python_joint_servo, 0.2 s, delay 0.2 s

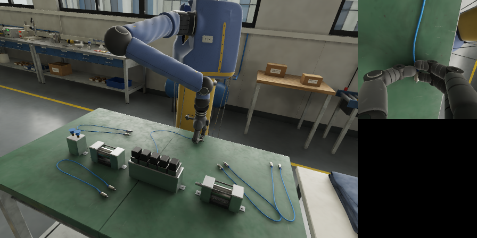R joints 82 39 -114 120 -64 -14 20, 530 -145 853, -10 7 -99, -83 54 12, 0, tips 0 -14 157, 15 3 159, -15 12 159. Torso joints 852. Base. Camera 1445 -451 1473, -87 17 -46, 15 99 8
arm.servo_j([1.430, 0.672, -1.997, 2.087, -1.119, -0.237, 0.356])
arm.gripper.move(0.000)
arm.move_thumb(0.000, -0.014, 0.157)
arm.move_index(0.015, 0.003, 0.159)
arm.move_middle(-0.015, 0.012, 0.159)
torso.move(0.852)
base.move(0.000, 0.000, 0.000)

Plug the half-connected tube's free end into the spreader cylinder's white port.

arm.servo_j([1.489, 0.714, -1.975, 2.158, -1.170, -0.221, 0.460])
arm.move_thumb(0.000, 0.002, 0.148)
arm.move_index(0.015, -0.009, 0.151)
arm.move_middle(-0.015, -0.003, 0.152)
